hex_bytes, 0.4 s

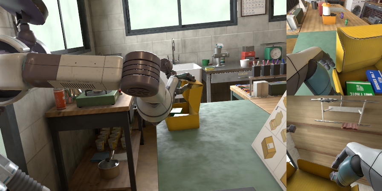R 211 245 1238, 89 3 45, 4 -100 -1, 0, tips 23 52 151, 30 70 155, 5 69 155. L 193 387 1407, -17 84 -51, -98 -21 0, 91, tips 21 -2 153, 30 -113 155, 5 -114 155. Base. Camera 1280, -2 23 97, 100 9 0

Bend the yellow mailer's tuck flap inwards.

82A8BB784AED7F495EFFF7F872B84780A8E68547EE89C8408017FA7FB8008008005CE800800800800800800800800800800800800
